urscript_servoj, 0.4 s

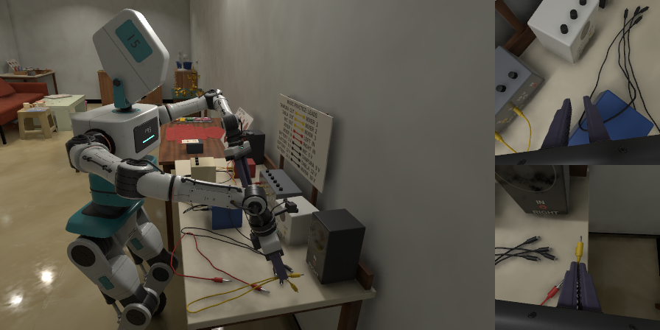R joints 93 38 -105 49 105 -61 -8, 689 -361 96, 34 12 -93, 27 -96 -2, 3. L joints 109 29 -106 101 90 -67 50, 527 73 166, 32 -13 -94, -38 -93 0, 23. Torso joints 322. Base. Camera 661 -1071 696, -11 93 -36, 99 13 4
servoj([1.6302, 0.6707, -1.8389, 0.8479, 1.8308, -1.0685, -0.1335]) # right
rq_move(249) # right
servoj([1.8978, 0.5118, -1.8468, 1.7627, 1.5622, -1.1742, 0.8774]) # left
rq_move(209) # left
set_torso([0.322])
set_base([0.000, 0.000, 0.0000])

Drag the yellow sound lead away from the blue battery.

servoj([1.4915, 0.5822, -1.7991, 0.7100, 1.8100, -0.9393, -0.1810]) # right
rq_move(255) # right
